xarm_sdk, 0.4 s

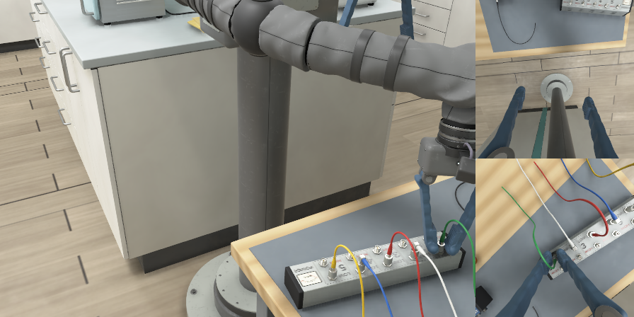R 730 -88 54, 15 -9 -98, -55 -83 0, 10. L 416 2 262, 0 0 -100, -24 -97 0, 124. Camera 1103 -607 546, -77 37 -52, 43 90 -1
right.set_servo_cartesian([730.5, -88.0, 54.2, -179.9, -10.0, -33.5])
right.set_gripper_position(70)
left.set_servo_cartesian([416.1, 2.3, 262.0, 179.9, 0.0, -13.8])
left.set_gripper_position(850)

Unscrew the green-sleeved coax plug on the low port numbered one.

right.set_servo_cartesian([730.8, -86.4, 55.3, -179.9, -10.0, 16.8])
right.set_gripper_position(0)
left.set_servo_cartesian([416.0, 2.2, 262.0, 179.9, 0.0, -13.8])
